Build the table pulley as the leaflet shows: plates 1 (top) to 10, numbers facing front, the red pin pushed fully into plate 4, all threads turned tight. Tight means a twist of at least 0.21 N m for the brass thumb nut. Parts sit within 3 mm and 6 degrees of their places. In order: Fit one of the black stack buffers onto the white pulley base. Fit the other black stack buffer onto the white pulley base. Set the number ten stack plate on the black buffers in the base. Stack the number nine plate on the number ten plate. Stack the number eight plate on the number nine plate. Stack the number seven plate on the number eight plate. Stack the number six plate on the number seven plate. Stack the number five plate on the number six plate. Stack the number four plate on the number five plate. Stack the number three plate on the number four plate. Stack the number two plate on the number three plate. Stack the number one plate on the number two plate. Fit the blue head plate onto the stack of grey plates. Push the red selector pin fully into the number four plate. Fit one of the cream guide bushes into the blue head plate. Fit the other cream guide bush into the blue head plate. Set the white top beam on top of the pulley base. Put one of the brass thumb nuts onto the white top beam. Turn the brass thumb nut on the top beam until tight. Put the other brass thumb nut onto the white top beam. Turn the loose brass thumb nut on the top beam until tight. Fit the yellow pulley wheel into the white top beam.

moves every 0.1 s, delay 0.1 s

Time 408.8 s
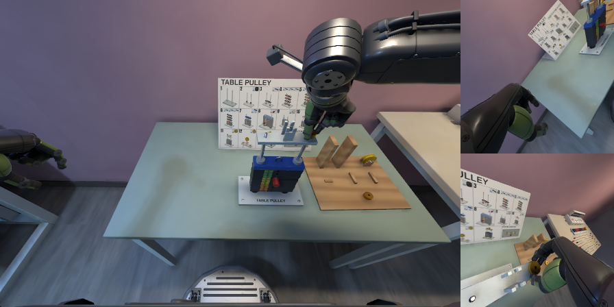C548 R552571332501600499574500567024t511526624i523566625m506565625r491540562l479539556e604512286 L402576305500600500458500409024t515480625i515426625m506457574r490460566l479461560e374532211 E500549

R501500500500454500500i500502500m500502500
R502499499500447501500
R502499499500445501500t501499500m500502500r500500501l500500501
R502500500500446500500i500501500r500500502l500500502
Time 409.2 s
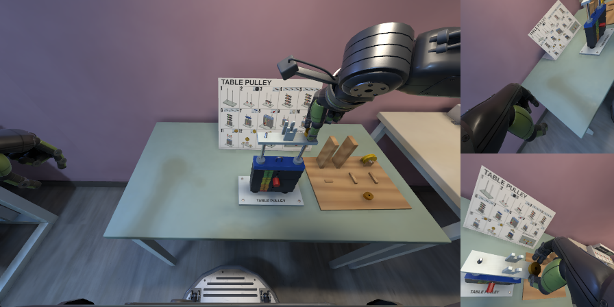C548 R551571332501600498516501599029t513525624i523569625m507568625r491540562l479539556e620523274 L402576305500600500458500409024t515480625i515426625m506457574r490460566l479461560e374532211 E500549

R501500500500450500500
R500499501500455501500t501504500i500497500m500496500r499500503l500500502
R501499501500463501500
R501500501500474501500m500496500
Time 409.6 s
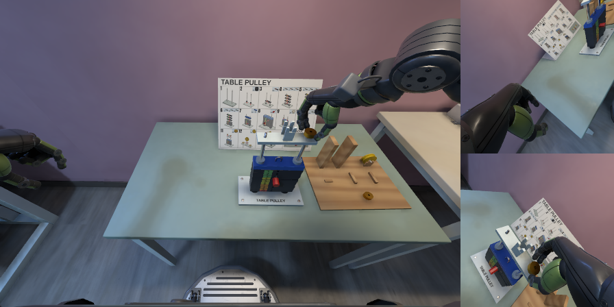C548 R551571332501600499448502585028t514525624i523568625m507568625r490540565l479539559e626533268 L402576305500600500458500409024t515480625i515426625m506457574r490460566l479461560e374532211 E500549

R501500500500487501500t500498500i500497500m500496500
Rt500498500i500497500
R500500501500499500500t500503500i500501500m500499500
Rt501513497i499497499m499496498r500501498l500500499
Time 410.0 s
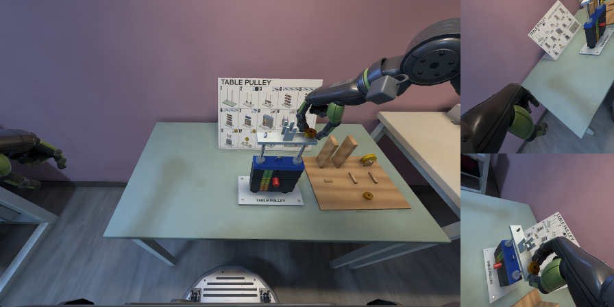C548 R551570332500600499434501575025t515524624i524565625m507564625r490540566l479539559e627534268 L402576305500600500458500409024t515480625i515426625m506457574r490460566l479461560e374532211 E500549

Rt501517496i499496498m499495497r500500497l501500497
R501500500500505500500t501515496e500496498
R500500500500515500500t502517496i500494499m500494498r500500497e499492498
R500499500500527500500t502519494i499493498m500492497r500500497l501501498
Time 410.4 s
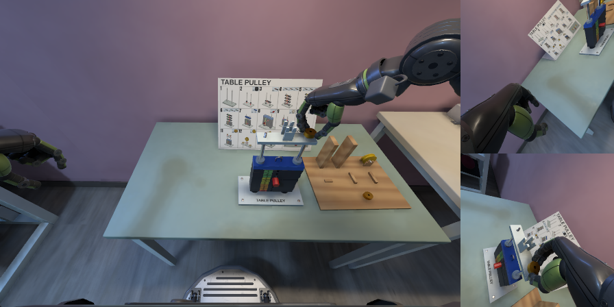C548 R551571332501600499438501578021t515528624i523565624m506563624r490540563l479539557e626532268 L401576305500600500458500409024t515480625i515426625m506457574r490460566l479461560e374532211 E500549

R500499500500538499500t502520494i499492498m500491497l501500498
R499500501500546499500t503522493i499490497m500489496r500500497l500500498
R499500501500551500500t503524492i499489497l500500498e476471523
R499500501500554500500t503525491m499489495r500501497l500500498
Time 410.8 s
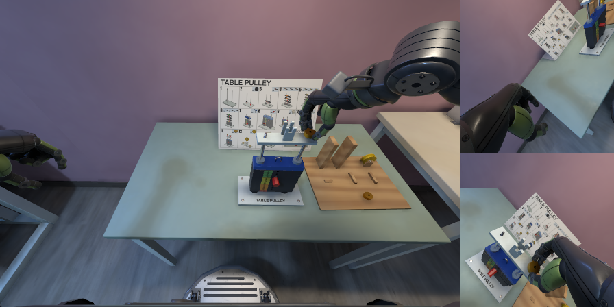C548 R552571332501600499491502600020t514528624i524564624m506563624r490540560l479540554e621524274 L401576305500600500458500409024t515480625i515426625m506457574r490460566l479461560e374532211 E500549

R499500501500555499500t504524492i498491497m499490496l500501498e460467532
R499500501500554499500t503517495i499493498m499492497
R499500501500544499500t501506498i500498499m501498499r500500501l500500501
R500500501500530499500t500499500i501501500m501501500e474487516
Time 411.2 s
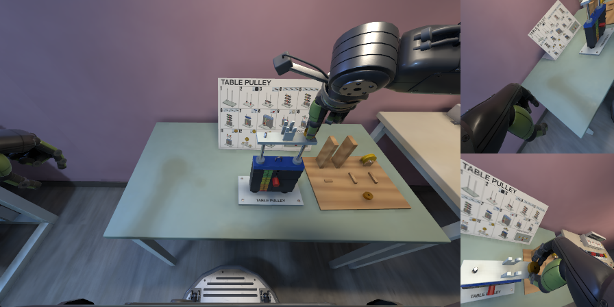C548 R552571332500600499558501581020t514528624i523564624m506563624r490540558l478540552e608515284 L402576305500600500458500409024t515480625i515426625m506457574r490460566l479461560e374532211 E500549

R500501501500506500500t501497500i500503500m501503500r500499501
R500501501499483500500t502497500i500505500m500503500
R502501500499463500500i500503500
R502500499500451501500e539523472
